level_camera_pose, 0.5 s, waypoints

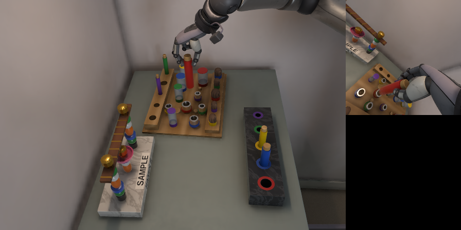R -4 464 701, 0 100 1, -95 0 31, 18, tips 13 25 104, 20 55 105, 6 55 105, -8 35 47. Base. Camera 687, -7 68 73, 99 10 0
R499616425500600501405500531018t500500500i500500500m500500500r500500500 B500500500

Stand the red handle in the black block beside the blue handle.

R518615393501600500404501530003t501510497i499495498m500495498
